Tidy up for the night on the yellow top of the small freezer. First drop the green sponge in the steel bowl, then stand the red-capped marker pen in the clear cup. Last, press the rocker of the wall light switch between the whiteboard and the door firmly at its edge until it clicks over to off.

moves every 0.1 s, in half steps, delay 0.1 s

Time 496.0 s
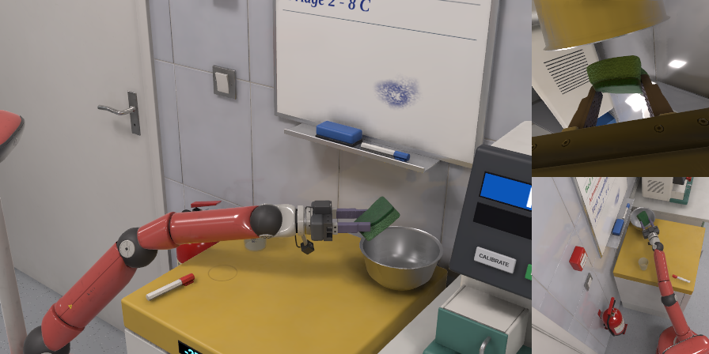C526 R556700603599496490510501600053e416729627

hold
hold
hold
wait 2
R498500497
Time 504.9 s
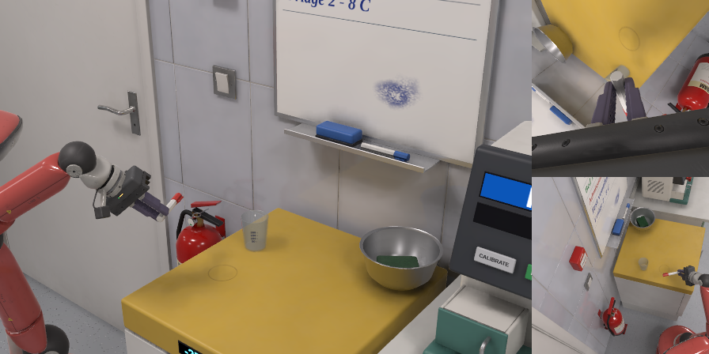C526 R442693603570569520429570511014e333707603

R573488551445476475500
R572486552441478477500
R570486549441480480500
R570486549441482484500
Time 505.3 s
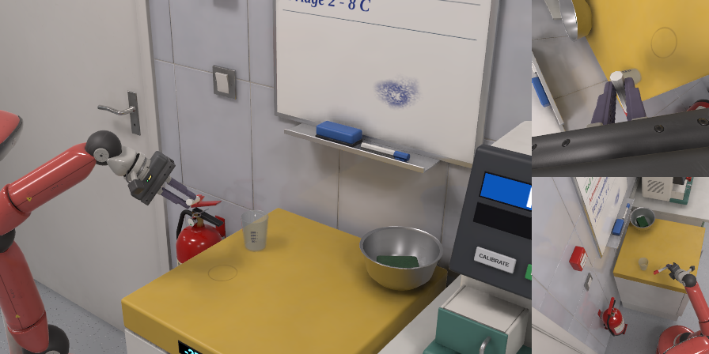C526 R457691613579562506443576470014e339706606

R570486549441482487500
R568486550438484491500
R566486546436486492500
R565486545436488495500
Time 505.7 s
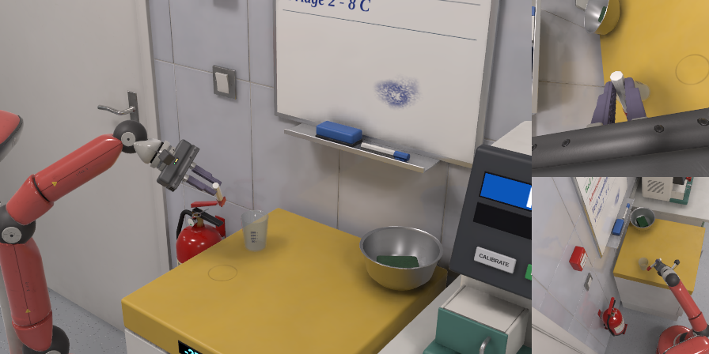C526 R471688624583554491454559433014e349704613

R562486544436488499500
R562486544438490503500
R555488539444492504500
R546488533454494505500
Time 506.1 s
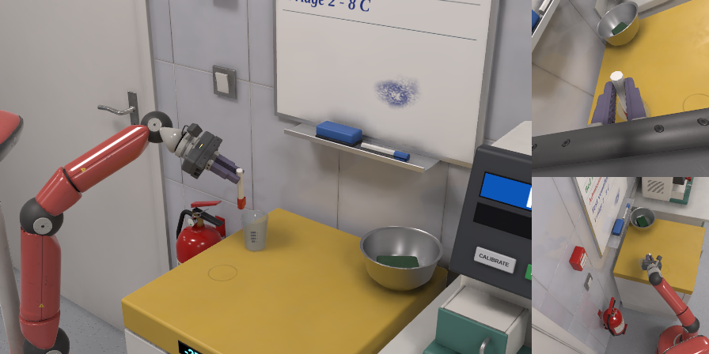C526 R484685633585547475461523411014e363705622

R531490521465496505500
R521492515476498503500
R509496506487500501500
hold
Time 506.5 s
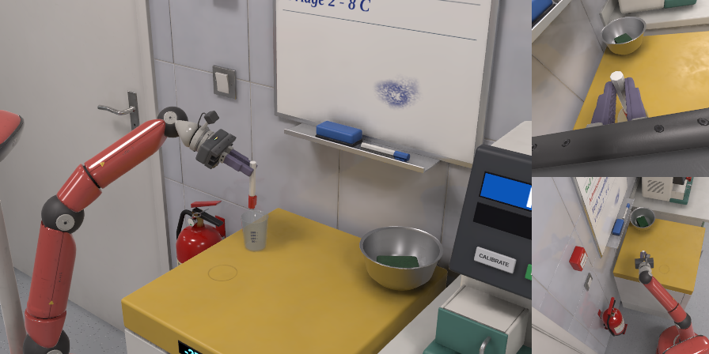C526 R490684638584543466463501407014e373707629

R498498497
hold
hold
hold
R498498497
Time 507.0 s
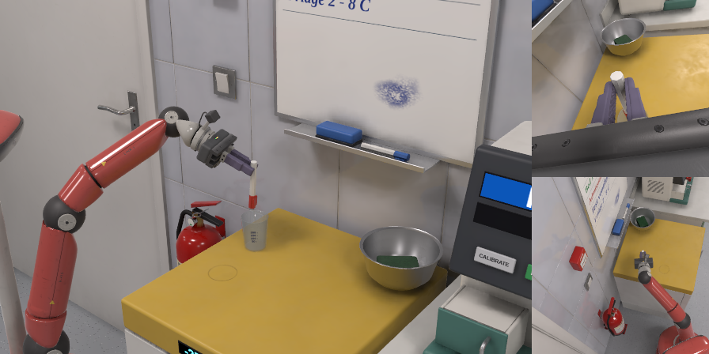C526 R491684638584542466462500407014e374707630

R497498495
hold
hold
hold
R497516499
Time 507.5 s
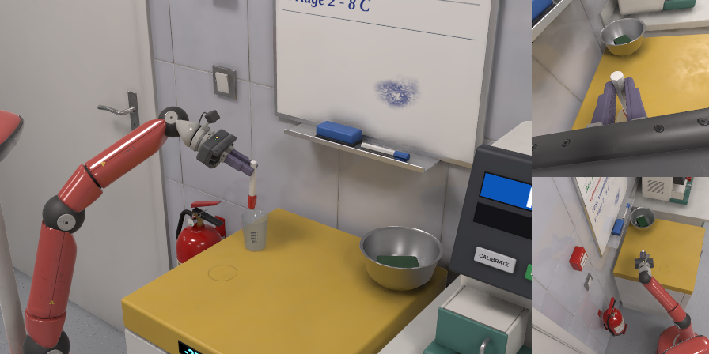C526 R490684638584542466462500407014e374707630

R497534499
R496550498
R498560497500498500500
R498564497
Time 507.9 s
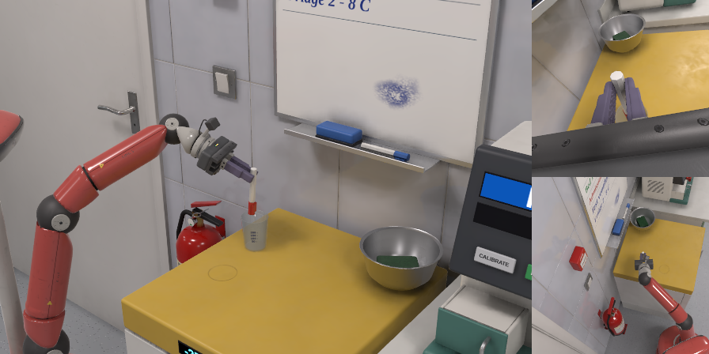C526 R490692638584542466462500407014e368706627

R499564498
R499558498
R499550498
R498540497
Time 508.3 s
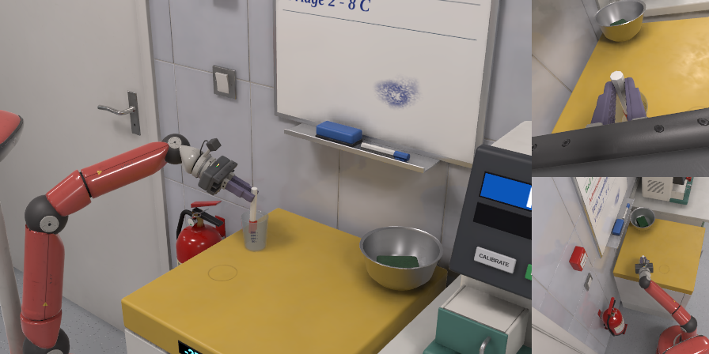C526 R490703638584542466463500407014e365705624

R496530498502500499524
R496516498
hold
hold
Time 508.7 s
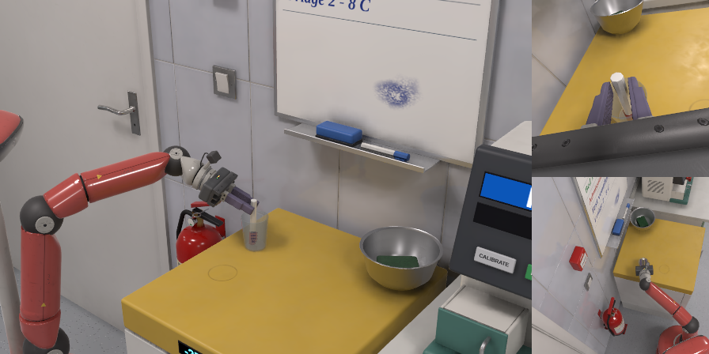C526 R490710638584542467463500407036e363705623

hold
hold
hold
R495480499
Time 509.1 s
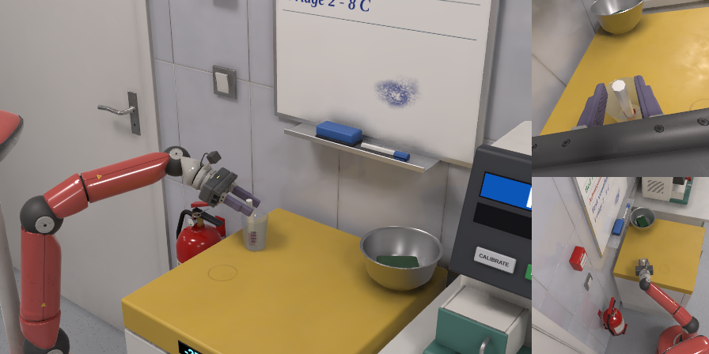C526 R490710638584542467463500407038e363705623

R488460503
R477438512500498500500
R468426524499494498462
R461422555498482492500
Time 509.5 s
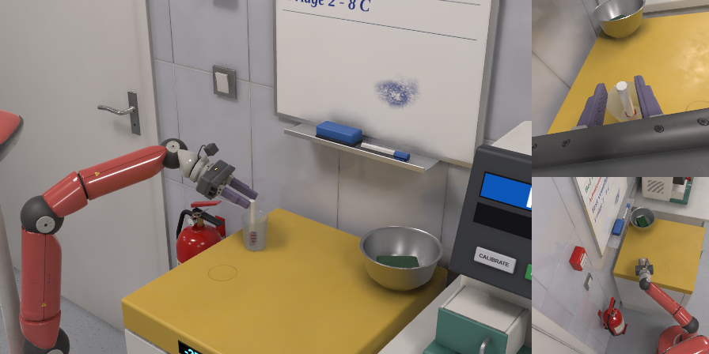C526 R487701640585542467464500407038e363705624

R459426582495468484500
R456430604495458480500
R454432613496454479500
R454434620498454478500
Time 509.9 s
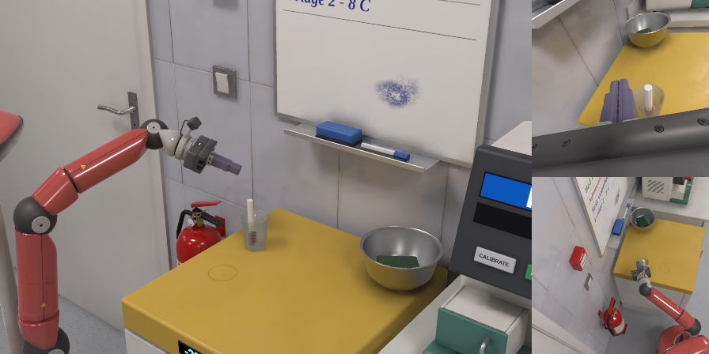C526 R480688654593533483482500402000e358704622

R454434620502454476500
R450434622504452476500
R448432618504452476500
R448432618505452478500
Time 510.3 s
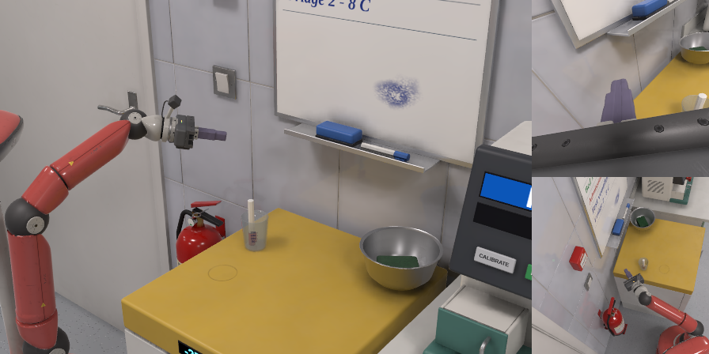C526 R471675680597518515515500401000e355704620

R448434618508452479500
R450436617511454479500
R457440613511458479500
R479454604508466486500
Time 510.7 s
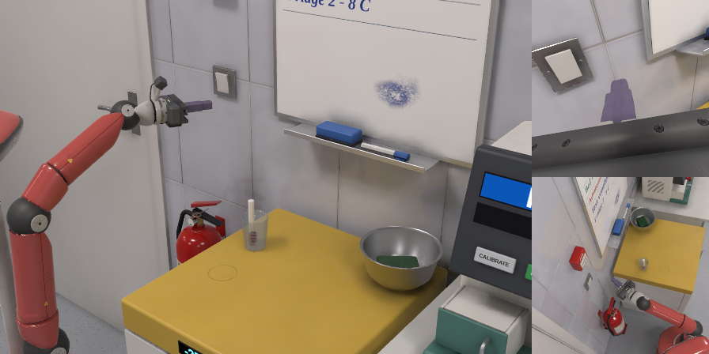C526 R459660707587500549549500413000e358704624

R504468591505476490500
R519484566504488495500
R522492540
R512496516502498499500
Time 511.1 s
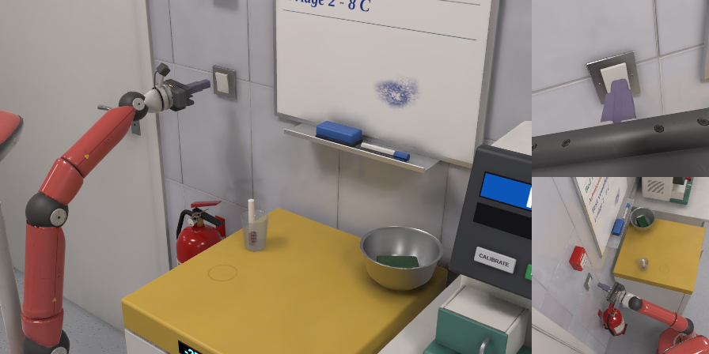C526 R459655723579494561561500421000e365706632

R504498502
hold
hold
hold
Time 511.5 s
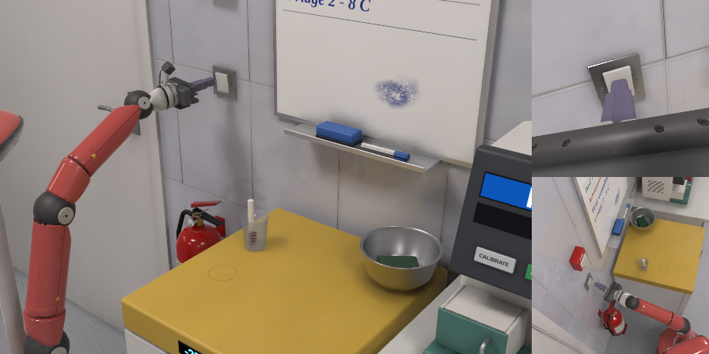C526 R461655726579493562562500421000e367706634

hold
R509496506
R519494516
R524494520
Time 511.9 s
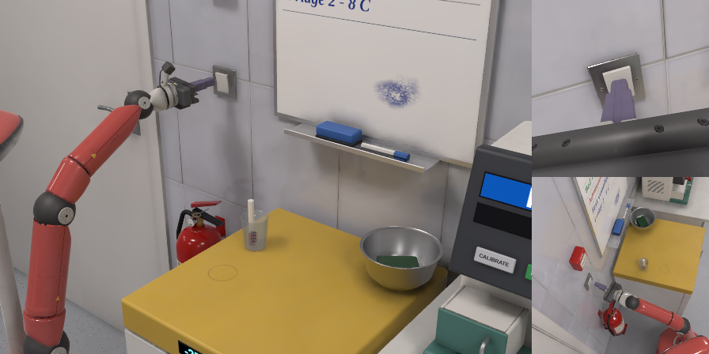C526 R462654726579493561562500421000e368707635

R519496516
R513496513
R510496513
R510496513
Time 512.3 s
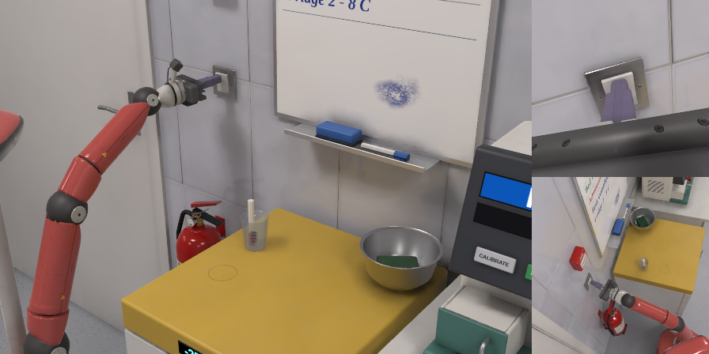C526 R466654730579493561562500421000e374709641

R510498513
hold
hold
hold
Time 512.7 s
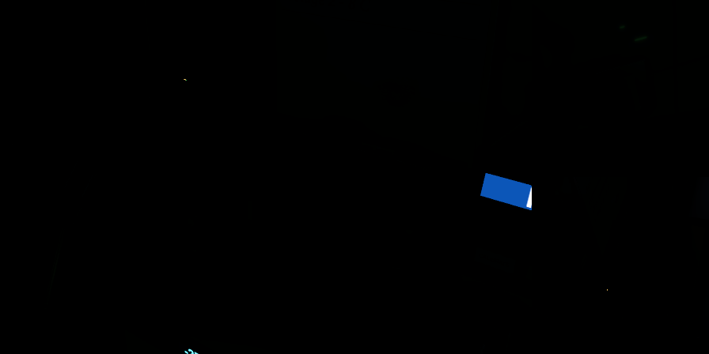C526 R467654732579494561561500421000e376710643

R494498494
R480500475502500499540
R456504447502500499540
R436506422502500499540
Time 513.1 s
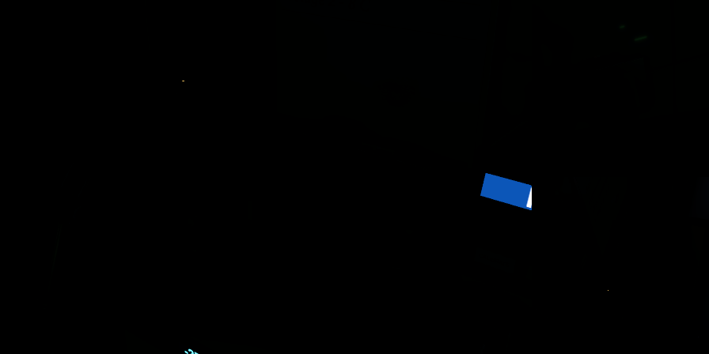C526 R465655730579494561561500421010e373709641

R428512413500500500540
R434520423500500500540
R450518441500500500540
R465512458500500500540
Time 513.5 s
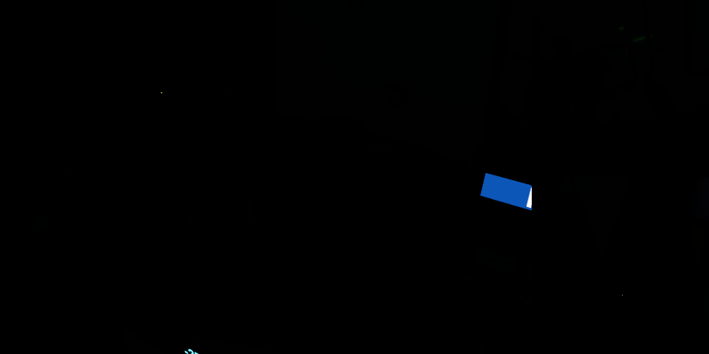C526 R451658712579492561561500421075e353704619

R482506478498500501535
hold
hold
hold
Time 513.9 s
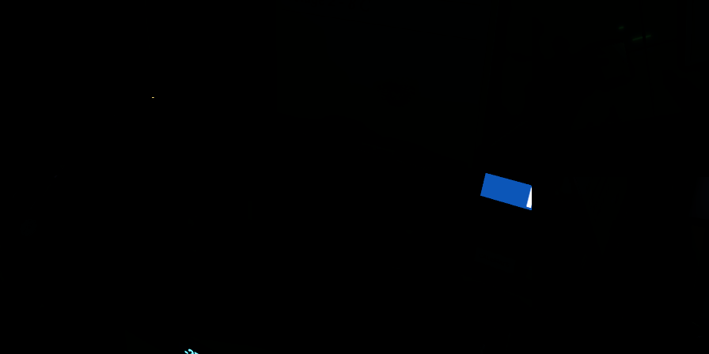C526 R448659710579493561561500421110e351704617

hold
hold
hold
hold
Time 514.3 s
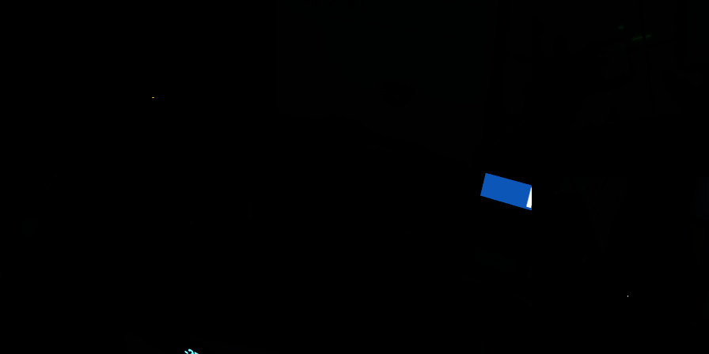C526 R448659710579493561561500421110e351704617

hold
hold
hold
hold
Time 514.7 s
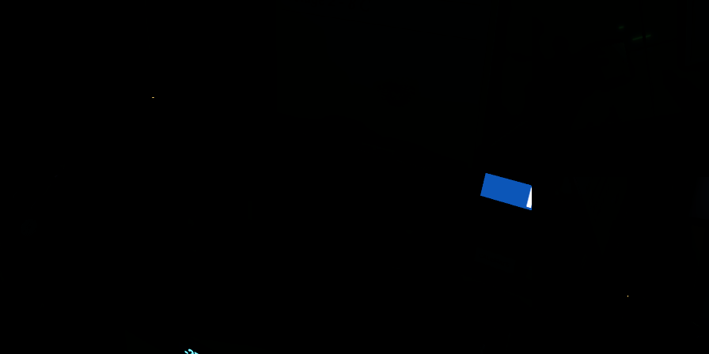C526 R448659710579493561561500421110e351704617

done
